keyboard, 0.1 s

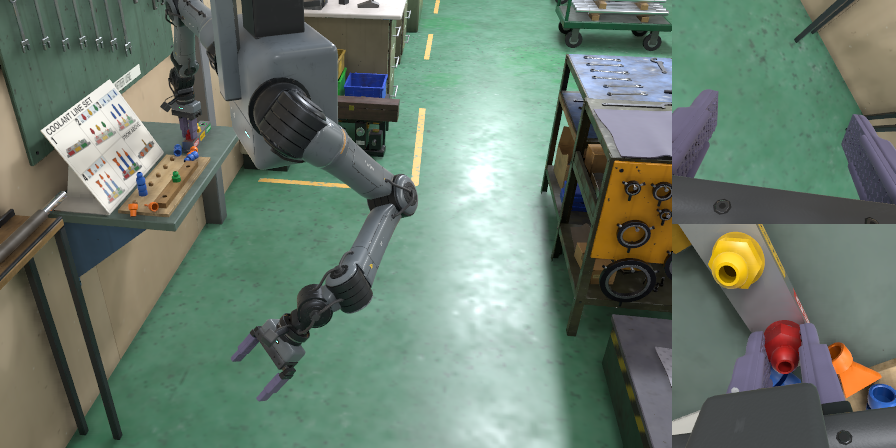R -527 939 2088, 0 100 0, 91 0 -42, 25. L -183 973 952, -64 74 -18, -57 -32 76, 94. Base. Camera 1791, 0 53 85, 100 1 0

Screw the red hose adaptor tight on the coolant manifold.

R> e12 x3
